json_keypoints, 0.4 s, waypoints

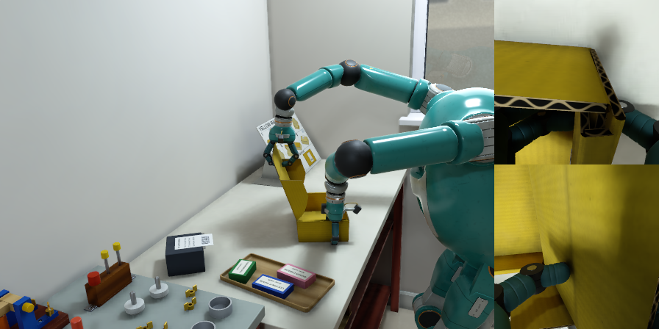R 582 -72 211, 12 1 -99, 99 9 12, 8, tips 0 -14 131, 12 11 131, -12 10 131. L 404 71 -3, 7 -1 -100, -12 99 -2, 3, tips 0 14 127, 12 -6 125, -12 -6 127. Base. Camera 393 1382 693, 20 -93 -30, -98 -18 -7
{"right": {"points": [567.8, -73.0, 330.1, 568.6, -73.5, 209.3, 596.0, -70.9, 212.7], "thumb": [0.0, -14.3, 130.5], "index": [11.5, 10.5, 130.8], "middle": [-11.5, 10.5, 130.9]}, "left": {"points": [395.4, 72.5, 117.1, 402.2, 83.0, -2.8, 404.9, 59.9, -2.4], "thumb": [0.0, 14.0, 127.0], "index": [11.5, -6.5, 124.7], "middle": [-11.5, -6.3, 126.6]}, "base": [0.0, 0.0, 0.000]}

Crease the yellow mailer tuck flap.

{"right": {"points": [557.3, -72.4, 307.8, 602.8, -69.0, 196.3, 620.5, -67.3, 205.4], "thumb": [0.0, -12.3, 128.5], "index": [11.5, 7.5, 129.8], "middle": [-11.5, 7.5, 129.9]}, "left": {"points": [391.1, 75.0, 100.0, 399.1, 85.6, -19.7, 401.6, 65.8, -19.6], "thumb": [0.0, -0.1, 120.6], "index": [11.5, 2.3, 124.4], "middle": [-11.5, 3.4, 123.9]}}
